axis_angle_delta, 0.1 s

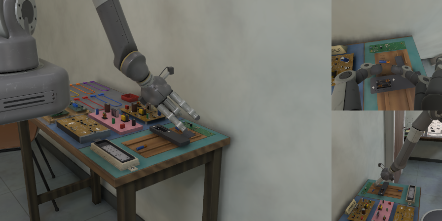R 685 225 89, 66 -5 -75, -16 -98 -8, 20, tips 0 -23 158, 30 125 157, 0 20 160, -30 125 157. Base. Camera -115 -719 521, 59 74 -33, 78 -62 1

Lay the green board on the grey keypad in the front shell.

position: 4.4 0.3 -2.3; rotation: 0.39 -0.20 -0.90 3.2; gripper: 2.0; thumb: 0.0 0.0 0.0; index: 0.0 0.0 0.0; middle: 0.0 0.0 0.0; ring: 0.0 -0.1 0.0
base: 0.0 0.0 0.0
